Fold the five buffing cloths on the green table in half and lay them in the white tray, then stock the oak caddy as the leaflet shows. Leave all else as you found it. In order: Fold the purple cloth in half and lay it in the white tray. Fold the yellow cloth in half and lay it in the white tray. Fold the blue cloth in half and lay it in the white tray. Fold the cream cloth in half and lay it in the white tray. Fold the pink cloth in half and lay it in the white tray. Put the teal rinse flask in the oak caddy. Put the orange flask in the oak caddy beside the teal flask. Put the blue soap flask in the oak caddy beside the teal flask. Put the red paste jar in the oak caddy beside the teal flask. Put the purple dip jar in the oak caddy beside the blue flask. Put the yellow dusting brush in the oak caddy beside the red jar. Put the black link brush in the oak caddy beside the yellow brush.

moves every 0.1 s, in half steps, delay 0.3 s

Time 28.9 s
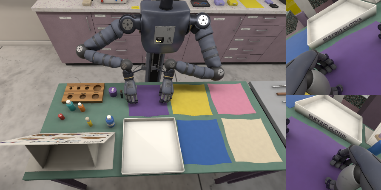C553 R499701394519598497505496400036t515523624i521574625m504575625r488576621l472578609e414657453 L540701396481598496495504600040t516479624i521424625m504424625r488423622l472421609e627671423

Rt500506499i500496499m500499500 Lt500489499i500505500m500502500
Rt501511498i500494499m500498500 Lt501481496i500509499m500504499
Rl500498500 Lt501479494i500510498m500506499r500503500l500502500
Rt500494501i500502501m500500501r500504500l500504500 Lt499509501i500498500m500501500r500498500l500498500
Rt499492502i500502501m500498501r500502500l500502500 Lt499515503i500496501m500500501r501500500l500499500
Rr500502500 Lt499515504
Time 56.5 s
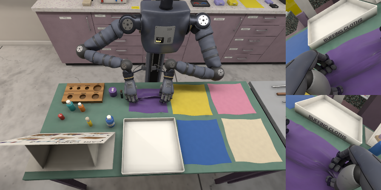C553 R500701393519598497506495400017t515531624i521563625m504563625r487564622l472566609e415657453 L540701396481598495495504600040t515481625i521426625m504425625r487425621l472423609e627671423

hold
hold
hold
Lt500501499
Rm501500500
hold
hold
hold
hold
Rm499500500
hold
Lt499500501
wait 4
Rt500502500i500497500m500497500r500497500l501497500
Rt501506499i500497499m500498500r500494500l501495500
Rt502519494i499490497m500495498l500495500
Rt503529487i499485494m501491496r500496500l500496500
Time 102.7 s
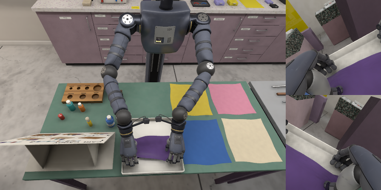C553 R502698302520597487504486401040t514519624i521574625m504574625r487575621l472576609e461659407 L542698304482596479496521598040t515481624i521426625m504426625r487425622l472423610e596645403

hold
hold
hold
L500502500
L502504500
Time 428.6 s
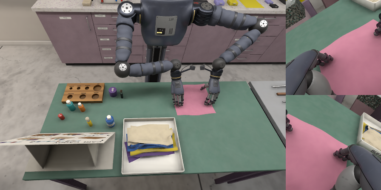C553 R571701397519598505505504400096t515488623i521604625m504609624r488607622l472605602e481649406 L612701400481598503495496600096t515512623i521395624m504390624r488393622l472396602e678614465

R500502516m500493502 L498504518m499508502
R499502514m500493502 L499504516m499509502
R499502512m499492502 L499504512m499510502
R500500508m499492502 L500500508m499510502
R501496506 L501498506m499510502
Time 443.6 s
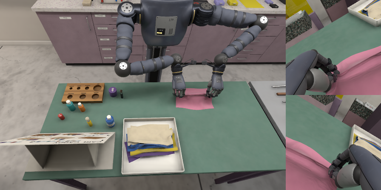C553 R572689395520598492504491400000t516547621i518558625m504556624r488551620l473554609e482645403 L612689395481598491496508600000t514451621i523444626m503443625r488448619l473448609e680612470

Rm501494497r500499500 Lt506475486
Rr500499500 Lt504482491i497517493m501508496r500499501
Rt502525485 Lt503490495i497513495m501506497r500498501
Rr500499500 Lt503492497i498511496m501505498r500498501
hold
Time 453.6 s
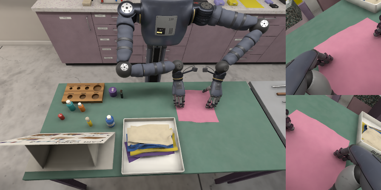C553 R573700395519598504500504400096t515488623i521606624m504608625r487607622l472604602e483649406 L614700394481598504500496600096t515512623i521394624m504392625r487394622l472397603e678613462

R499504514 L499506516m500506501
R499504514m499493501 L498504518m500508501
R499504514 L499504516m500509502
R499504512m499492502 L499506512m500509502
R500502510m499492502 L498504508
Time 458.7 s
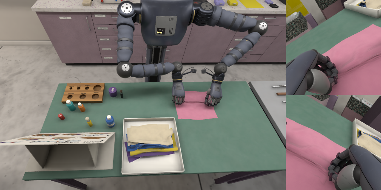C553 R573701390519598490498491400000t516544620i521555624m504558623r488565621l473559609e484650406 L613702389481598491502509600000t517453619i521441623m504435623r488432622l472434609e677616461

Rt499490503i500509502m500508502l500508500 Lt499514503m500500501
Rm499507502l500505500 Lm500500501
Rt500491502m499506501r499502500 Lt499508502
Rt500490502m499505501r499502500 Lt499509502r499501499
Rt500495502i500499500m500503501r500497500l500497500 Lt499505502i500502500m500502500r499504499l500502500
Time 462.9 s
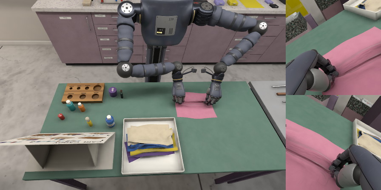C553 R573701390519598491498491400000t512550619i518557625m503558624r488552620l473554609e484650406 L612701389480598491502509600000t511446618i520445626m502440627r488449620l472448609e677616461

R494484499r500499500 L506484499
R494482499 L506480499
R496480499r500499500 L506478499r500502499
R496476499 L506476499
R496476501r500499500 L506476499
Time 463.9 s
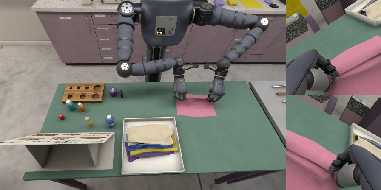C553 R573691390520598491498492400000t512550619i518557625m503558624r488550620l473554609e484647405 L613691389480598492503508600000t511446618i520445626m502440627r488452619l472448609e679612465

Rr500499500
hold
Rr500499500
hold
R496496499r500499500 L506498499
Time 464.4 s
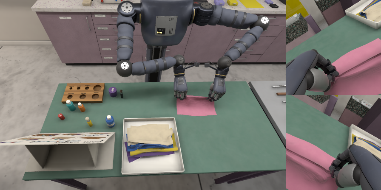C553 R573689390520598492498492400000t512550620i518557625m503558625r488549620l473554609e484645404 L613689389480598492503508600000t511446618i520445626m502440627r488452619l472448609e679612466

R496492499 L506492499500498500500
R497484497500500500500 L507482497
R497474495502500498500r500501500 L505474497502500500500
R495466493 L501466494502500500500
R493460492502500498500 L495460493502500500500
R488456489r500499500e488476489 L490454492502500500500
R481452486i502479491e482470488 L482450488502498500500
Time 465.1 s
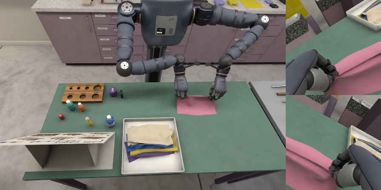C553 R573685390520598492498492400000t512550620i518557625m503558625r488548620l473554609e484644403 L613686389480598493502508600000t511446618i520445626m502440627r488452619l472448609e679611467

R471452483502500500500e473472490 L475450484502498500500
R463454482r500501500e463474492 L467454483
R457462480502498500500 L461462481502500498500
R455470480l500499500 L459472481e486484452
R454480478r500499499 L460480479e482486449
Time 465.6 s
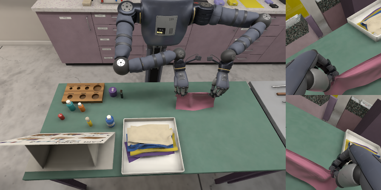C553 R570674387521597494498494400000t512550620i517557625m503558625r488548620l473554609e480638400 L609674386479598494501506600000t511446618i520445626m502440627r488452619l472448609e679608465

R454486478502500500500 L458486478502498500500e479490446
R452490477r500499500 L456490478e476488443
R448492476 L452492477
R444494475500498500500 L450494477500498500500
R442494475 L448494476
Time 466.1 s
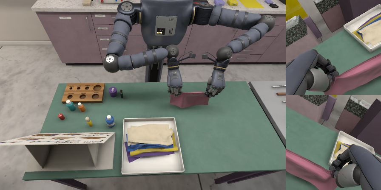C553 R558666381521598495499495400000t512550620i517557625m503558625r488548619l473553609e468634400 L597667381479598496501504600000t511446618i520445626m502440627r488452619l472448609e674605451

R442494473 L446494474
R442496473502500500500 L446494474500498498500
R442496473502498500500e444482523 L446496474
R443496471 L446496474e456492449
R443498471 L448496474500498500500e457492454
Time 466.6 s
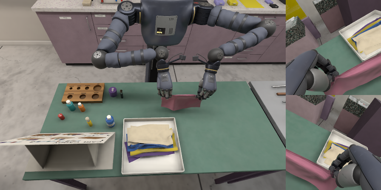C553 R544664374522598496500496400000t512550620i518557625m503558625r488548620l473553609e453631405 L583665374478598496500504600000t511446618i520444626m502440627r488452619l472448609e666603435

R445498472 L450498475e456496458
R447498472 L450500475e454496459
R447500472500498500500 L450502475500498500500
R445498470 L449500472
R443502471500498502500 L447502472500498500500
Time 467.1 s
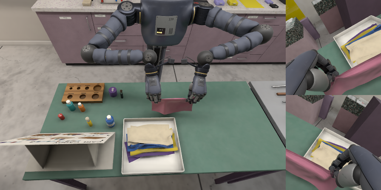C553 R529664367522598497501497400000t512550620i518557625m503558625r488548620l473553609e440628411 L568664367479598496499503600000t511446618i520444626m502440627r488452619l472448609e653602422

R441502469 L447502472
R443504469500498500500 L449502472500498500500
R447504470 L453504471e447502472
R451504471 L457506472500498500500e452500477
R457504470 L463506473
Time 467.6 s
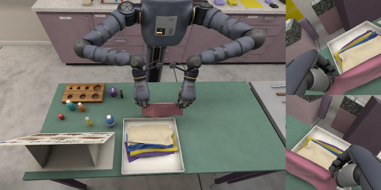C553 R515664359521598497503497400000t512550620i518557625m503558625r488548620l473553609e430625419 L554664360479598497498503600000t511446618i520444626m502440627r488452619l472448609e639603411

R467506472500498500500 L473506476
R475506474 L481504475498498500500
R482510478 L488510479
R488512481 L494514482
R491516484 L498516483
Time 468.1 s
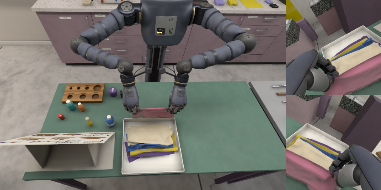C553 R503665351522598498504497400000t512550620i518557625m503558625r488548620l473553609e425624423 L542665352479598497497503600000t511446618i520444626m502440627r488452619l472448609e627604406

R492514488m501489495 L499514487
R495510493 L499510494
L503506497
hold
R498500500
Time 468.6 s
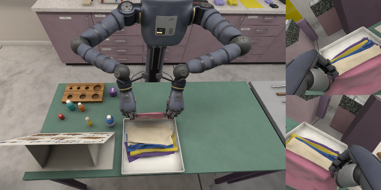C553 R500669346522598498505497400000t512550620i518557625m503558625r488548620l473553609e426625423 L539669348479598496496503600000t511446618i520444626m502440627r488452619l472448609e623607404

hold
hold
R497500497 L503500497
R498500491 L504500493
R499502485 L505502487
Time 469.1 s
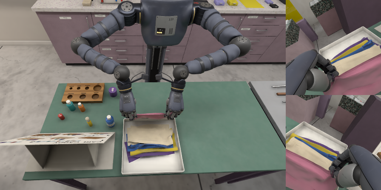C553 R500669346522598498504497400000t512550620i518557625m502558625r488548620l473553609e426625423 L539669347479598496496503600000t511446618i520444626m502440627r488452619l472448609e623607404

R500502480 L504504480
R499504477e511494486 L505504477
R499504477 L505506477
R499506477 L505506477e494498499
R499508477 L505508477
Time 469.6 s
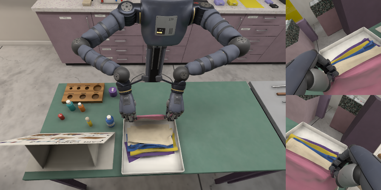C553 R500669343522598498504497400000t512550620i518557625m502558625r488548620l473553609e427626422 L539670345479598496496503600000t511446618i520444626m502440627r488452619l472448609e622607404

R498510479 L504510480
R499514485 L503516484
R498516489 L505516489
R499514494 L503514495
R498510498 L504510499
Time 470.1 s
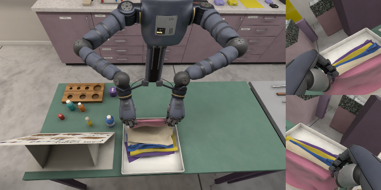C553 R501671337522598498505497400000t512550620i518557625m502558625r488548620l473553609e430625419 L540672339479598496496503600000t511446618i520444626m502440627r488452619l472448609e619608403

hold
hold
hold
hold
hold
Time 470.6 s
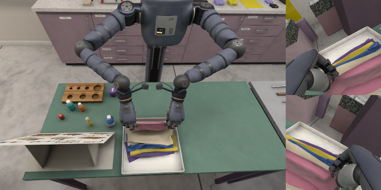C553 R501674336522598498505497400000t512550620i518557625m502558625r488548620l473553609e431627418 L540674337479598496496503600000t511446618i520444626m502440627r488452619l472448609e618610403

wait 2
R496504501 L502504500
R496508501 L501508504
R496514501 L503514507
R497518503 L503516507
R498520502 L503518505
R498520502 L503520503
R498520500 L503520503
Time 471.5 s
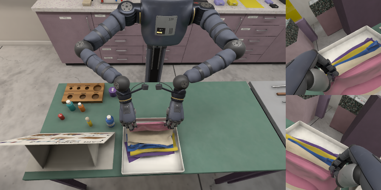C553 R500676336522598498505497400000t512550620i518557625m502558625r488548620l473553609e431627418 L539676338479598496496503600000t511446618i520444626m502440627r488452619l472448609e618611403

R498520500 L504520501
R498520500 L502520498
R497518497 L503520497
R498518491 L504518493e494504499
R499518487 L505516489
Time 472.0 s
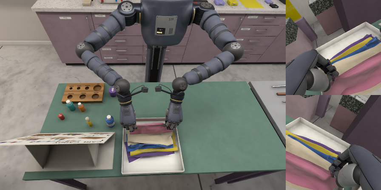C553 R500681336522598498505497400000t512550620i518557625m502558625r488548620l473553609e431630419 L539681339479598496496503600000t511446618i520444626m502440627r488452619l472448609e618614403

R499516485 L505514487
R499512485 L505514487
R499512485 L505512487
R499512485 L503510484
R498512483 L503510484
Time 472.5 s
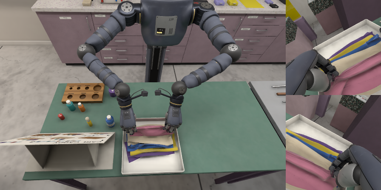C553 R500686334522598498504497400000t512550620i518557625m502558625r488548620l473553609e433632418 L539686337479598496496503600000t511446618i520444626m502440627r488452619l472448609e616617403

R498512483 L505512485
R500510484 L505512485
R500510484 L504510482
R498510483 L504508482
R498510483 L503510484
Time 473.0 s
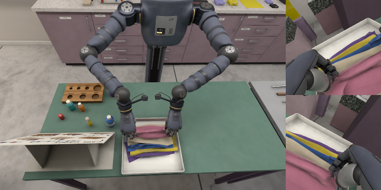C553 R501689329522598498505497400000t512550620i518557625m502558625r488548620l473553609e436633416 L540689333479598496496503600000t511446618i520444626m502440627r488452619l472448609e614619403

R498510481 L505510485
R498510483 L505510485
R499508487 L505508487
R498506489 L504506491
hold
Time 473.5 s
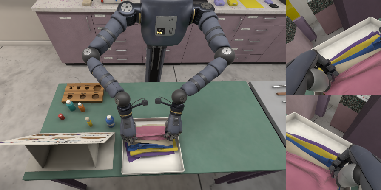C553 R501691325522598498505497400000t512550620i518557625m502558625r488548620l473553609e440634414 L540691328479598496496503600000t511446618i520444626m502440627r488452619l472448609e611621402

hold
L504500499
hold
Lt508480488
Rt506516492i502484493m502492497r500503501l499502500 Lt507488494i500515493m502512495r500497501l500498500
R497500497t504499501i503494498m502497499r499508501l499505500 L505500497t505505502i501505497m502506497r500492502l500495500
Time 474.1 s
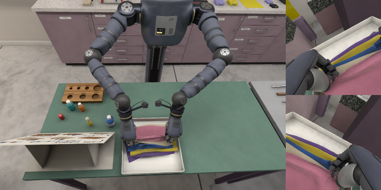C553 R501692323522598498504497400000t512550620i518557625m502558625r488548620l473553609e442635413 L540693326479598496496503600000t511446618i520444626m502440627r488452619l472448609e609622402

Rt503486504i502501500m501500500r499509501l500506500 Lt504517505i501498499m501501498r500490502l500493500
Rt502484505i501502500m501500500r499509501l500506500 Lt503520506i500497500m501501498r500492501
Rt502484504m500501500r500505501 Lt504521506i500497500l500495500
R502500500i500504500m500504500r500505501l500505500 Lt501511502i500495501m500497500r500495500l500494500
R502500498498500500500t500496500i500503500r500504500 L500500498498500500500t500504500m500497500
R503498497496500501500i500503500m500503500l500503500 L499500496496500499500t499501500i500496500m500496500r500495500l500495500
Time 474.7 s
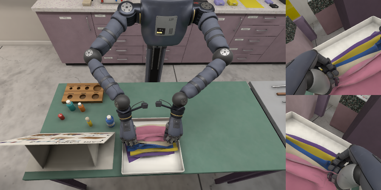C553 R500693322521598498504497400006t515537624i521558625m504558625r487558621l473560609e442635413 L540693326479598496496503600006t515462623i521442625m504441625r488442621l472441609e609622402

R501498496494500501500t500497499i500504500m500504500r500504500l500504500e498496500 L499498496494500501500t499502500i500496500m500496500r500496500l501496500
R501496496492500500500t500497500 L499496496492500500500t500503500i500496500m500496500r500496500l501496500
R499494496488500499500t500495500i500505500m500505500r500505500l500505500 L501496496490500500500t500504500i500495500m500495500r500496500l500495500
R501494496488500499500m500504500r500504500l500504500 L501494496488500499500i500497500l500497500e508496502
R499494496486500499500t500495500i500506500m500506500r500506500l500506500 L501492496486500499500t500505500i500495500m500495500r500495500l500495500
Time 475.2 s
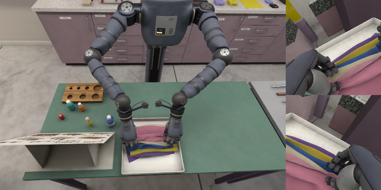C553 R501692321521598494504493400018t515530624i521563625m504563625r487564622l473566609e442635413 L540692325479598492496507600019t515470625i521436625m504436625r488435621l472434609e609622402

R501490494486500499500t500497500i500503500m500503500r500503500l500503500 L501490496486500499500i500497500m500497500r500497500l500497500
R501488496488500499500t500494500i500506500m500506500r500506500l500505500 L501490496488500499500t500506500i500494500m500494500r500494500l500494500
R501486496490500500500t500496500i500503500m500503500r500503500l500503500 L499486496490500500500t500503500i500497500m500497500r500497500l500497500
R498486498494500499500t500493500i500506500m500506500r500506500l500506500 L498484498492500500500t500506500i500494500m500494500r500494500l500494500
R500482498496500499500t500497500i500503500m500503500r500503500l500503500 L501482496t500503500i500497500m500497500r500497500l500497500
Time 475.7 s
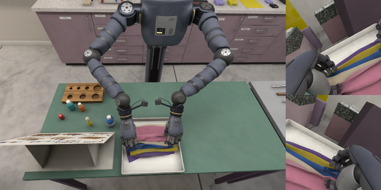C553 R501690319522596482504481402031t515524624i521570625m504570625r487570622l473573609e440636415 L540690323480596481496519598032t515476624i521430625m504430625r488429621l473428609e611622403

R501478496t500494500i500506500m500506500r500506500l500506500 L501480496498500500500t500507500i500494500m500494500r500494500l500494500
R500476498t500497500i500503500m500503500r500503500l500503500 L500476498t500503500i500498500m500497500r500497500l500497500
R500472500t500493500i500506500m500506500r500506500l500505500 L500472502t500507500i500494500m500494500r500494500l500494500e508478500
R501470504t500497500i500503500m500503500r500503500 L501468504t500503500i500497500m500497500r500497500l500497500e507474497
R500470508t500493500i500507500m500506500r500507500l500507500 L501470506t500507500i500493500m500494500r500493500l500494500
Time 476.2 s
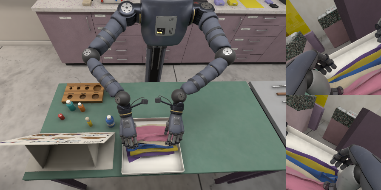C553 R501685318522595478504476403046t515517624i521577625m504578625r487578622l473580609e439636415 L540685322480595476496524597046t515484624i521422626m504422625r488422621l472420610e612621403

R500472508t500497500i500503500m500503500r500503500l500503500 L500474508t500503500i500497500m500497500r500497500l500498500
R500478508t500495500i500505500m500505500r500505500l500502500 L498478508t500505500i500495500m500495500r500495500l501498500
R498486508l500502500 L499484506m500497500l500498499
R499492504i500502500 L499492504
hold
